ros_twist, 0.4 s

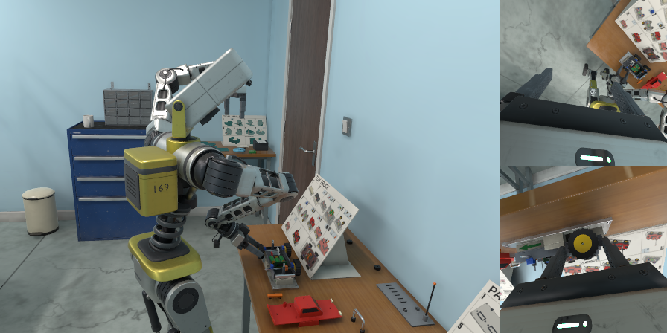R 326 -25 56, 71 -35 -62, 44 90 0, 67. L 420 312 518, 0 0 -100, 0 -100 0, 110. Base. Camera -412 -994 721, 56 78 -27, 82 -57 4

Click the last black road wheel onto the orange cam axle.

right_twist: {linear: {x: 0.001, y: -0.023, z: 0.162}, angular: {x: 0.05, y: 0.10, z: -0.20}}
right_gripper: {position: 0.067}
left_twist: {linear: {x: 0.000, y: 0.000, z: 0.000}, angular: {x: 0.00, y: 0.00, z: 0.00}}
left_gripper: {position: 0.110}
cmd_vel: {linear: {x: 0.000, y: 0.000}, angular: {z: 0.000}}
